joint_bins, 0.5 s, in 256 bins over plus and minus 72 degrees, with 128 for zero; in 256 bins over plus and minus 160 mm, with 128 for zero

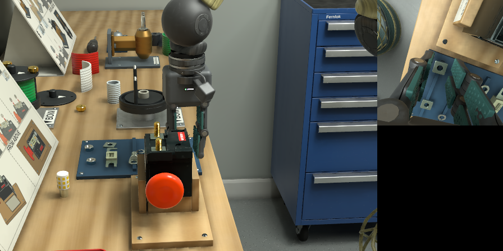R joints 152 -4 10 112 -1 -40 -58, 675 -110 56, 0 0 -100, 94 -35 0, 30. Torso joints 523. Camera 1191 810 525, -46 -81 -38, -87 49 0

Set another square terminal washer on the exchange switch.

125 128 127 129 127 132 128 68 128
